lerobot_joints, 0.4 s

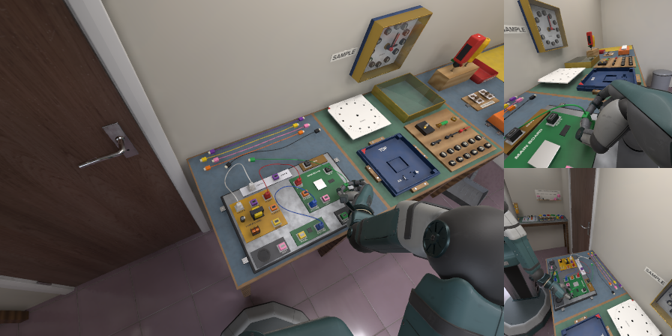R joints -59 50 118 -49 61, 338 535 28, -16 75 -64, 97 25 5, 3, tips 19 33 107, 19 58 107, 6 45 63. Torso joints 640. Base. Head 77 58. Camera -45 240 742, 11 51 -85, 98 -22 0
{"j1.pos": -59.0, "j2.pos": 49.5, "j3.pos": 117.5, "j4.pos": -48.6, "j5.pos": 61.2, "grip.pos": 3, "thumb_x.pos": 18.6, "thumb_y.pos": 33.5, "thumb_z.pos": 106.5, "index_x.pos": 18.6, "index_y.pos": 58.4, "index_z.pos": 107.2, "middle_x.pos": 6.4, "middle_y.pos": 44.8, "middle_z.pos": 63.2, "t1.pos": 639.7, "forward.pos": 0.0, "left.pos": 0.0, "turn_left.pos": 0.0, "pan.pos": 77.3, "tilt.pos": 58.4}

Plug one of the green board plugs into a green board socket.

{"j1.pos": -58.9, "j2.pos": 51.2, "j3.pos": 117.9, "j4.pos": -53.2, "j5.pos": 61.1, "grip.pos": 0, "thumb_x.pos": 18.1, "thumb_y.pos": 40.4, "thumb_z.pos": 103.6, "index_x.pos": 19.6, "index_y.pos": 52.5, "index_z.pos": 104.5, "middle_x.pos": 6.4, "middle_y.pos": 44.8, "middle_z.pos": 63.6, "t1.pos": 639.5, "forward.pos": 0.0, "left.pos": 0.0, "turn_left.pos": 0.0, "pan.pos": 77.2, "tilt.pos": 58.4}
